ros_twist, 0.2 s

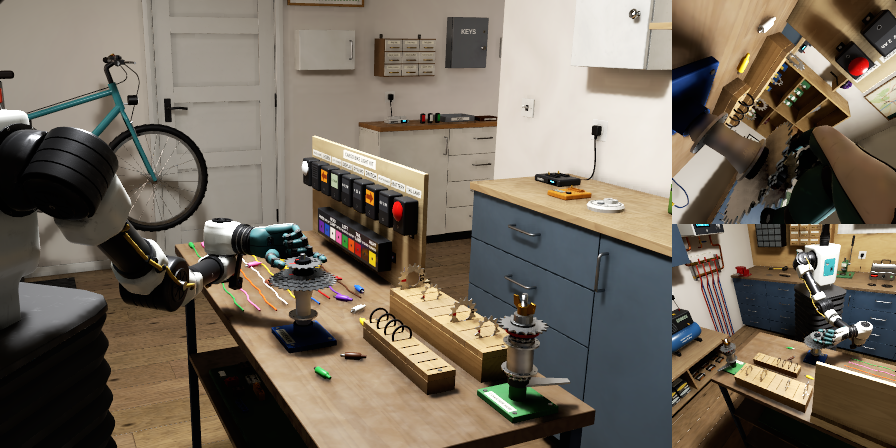R 481 -337 161, -75 -66 0, 66 -75 1, 48, tips 15 5 124, 15 92 125, 6 43 69, -10 41 62, -21 40 56. Base. Camera -752 -785 581, 93 28 -25, 29 -96 1

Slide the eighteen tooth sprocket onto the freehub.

twist: {linear: {x: 0.004, y: 0.002, z: 0.000}, angular: {x: 0.00, y: 0.00, z: 0.00}}
gripper: {position: 0.033}
thumb: {thumb_x: 0.000, thumb_y: 0.000, thumb_z: 0.000}
index: {index_x: 0.000, index_y: 0.000, index_z: 0.000}
middle: {middle_x: 0.000, middle_y: 0.000, middle_z: 0.000}
ring: {ring_x: 0.000, ring_y: 0.000, ring_z: 0.000}
little: {little_x: 0.000, little_y: 0.000, little_z: 0.000}
cmd_vel: {linear: {x: 0.000, y: 0.000}, angular: {z: 0.00}}
